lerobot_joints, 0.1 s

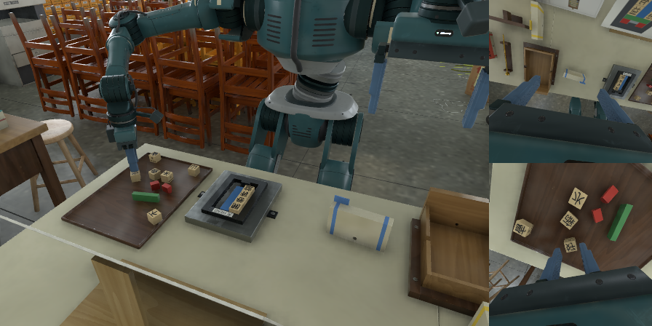R joints 65 68 -84 104 -103 76 85, 415 -353 60, -1 0 -100, 75 66 -1, 35. L joints 120 50 -106 90 109 -98 39, 482 281 347, 0 0 -100, 0 -100 0, 110. Torso joints 386. Base. Camera 967 240 538, -76 -36 -54, -42 91 -2
{"right_j1.pos": 64.8, "right_j2.pos": 68.2, "right_j3.pos": -83.6, "right_j4.pos": 103.6, "right_j5.pos": -103.2, "right_j6.pos": 76.1, "right_j7.pos": 85.4, "right_grip.pos": 32, "left_j1.pos": 120.4, "left_j2.pos": 49.5, "left_j3.pos": -105.6, "left_j4.pos": 89.6, "left_j5.pos": 109.4, "left_j6.pos": -98.1, "left_j7.pos": 38.8, "left_grip.pos": 100, "t1.pos": 386.2, "forward.pos": 0.0, "left.pos": 0.0, "turn_left.pos": 0.0}

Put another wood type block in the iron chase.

{"right_j1.pos": 64.0, "right_j2.pos": 68.0, "right_j3.pos": -83.9, "right_j4.pos": 102.7, "right_j5.pos": -103.6, "right_j6.pos": 75.1, "right_j7.pos": 85.2, "right_grip.pos": 32, "left_j1.pos": 120.4, "left_j2.pos": 49.5, "left_j3.pos": -105.7, "left_j4.pos": 89.6, "left_j5.pos": 109.4, "left_j6.pos": -98.1, "left_j7.pos": 38.8, "left_grip.pos": 100, "t1.pos": 386.2, "forward.pos": 0.0, "left.pos": 0.0, "turn_left.pos": 0.0}
